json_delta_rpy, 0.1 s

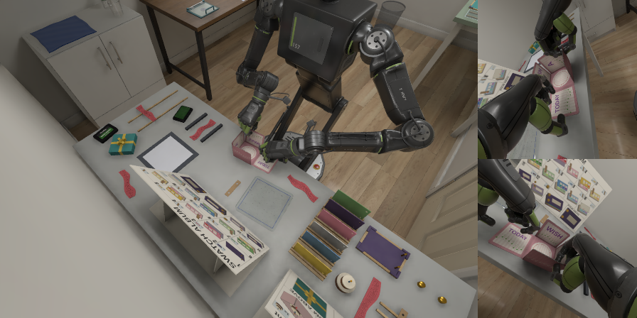R 418 1 58, 18 3 -98, 98 11 18, 0, tips 17 34 106, 20 47 105, 6 45 62, -10 43 56, -22 42 51. L 433 135 33, 7 -12 -99, -42 90 -14, 32, tips 16 -14 108, 16 -79 109, 6 -44 74, -10 -40 66, -22 -39 60. Base. Camera 888 420 838, -38 -39 -84, -70 72 -3

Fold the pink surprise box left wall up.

{"left": {"position": {"x": 0.1, "y": -0.1, "z": -1.4}}}
